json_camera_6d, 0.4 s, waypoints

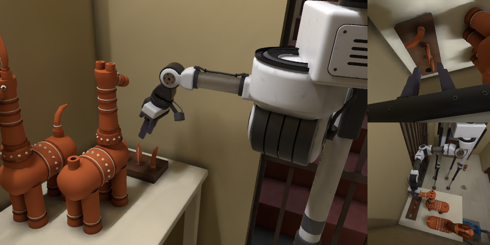R -124 32 1031, -41 76 50, -43 32 -84, 34. Base. Camera 630, 5 -91 -42
{"arm": {"position": [-0.124, 0.032, 1.031], "rotation": [0.803, 0.564, -0.193, -0.430, 0.324, -0.843], "gripper": 0.034}, "base": [0.000, 0.000, 0.000]}

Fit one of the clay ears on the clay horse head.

{"arm": {"position": [-0.127, 0.062, 1.046], "rotation": [0.828, 0.544, -0.134, -0.379, 0.368, -0.849], "gripper": 0.034}, "base": [0.000, 0.000, 0.000]}
